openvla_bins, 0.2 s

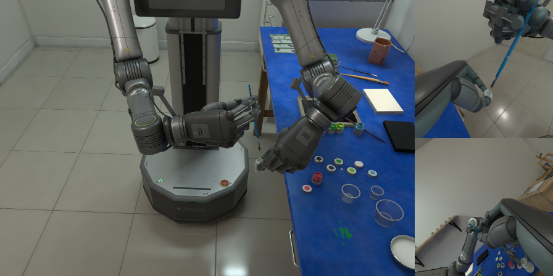R 100 -82 784, 78 -42 47, 60 28 -75, 1, tips 18 45 148, 28 64 149, 7 64 149, -12 51 67, -26 49 60. L 148 62 874, -45 48 75, 46 -60 66, 5, tips 18 -40 148, 18 -73 149, 8 -53 76, -12 -50 68, -25 -49 62. Camera 1536, 0 -74 -67

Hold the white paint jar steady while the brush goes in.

127 130 131 125 129 127 0 128 128 128 128 128 128 128 128 128 128 128 128 128 128 128 128 128 128 128 128 128 0 128 128 128 128 128 128 128 128 128 128 128 128 128 128 128
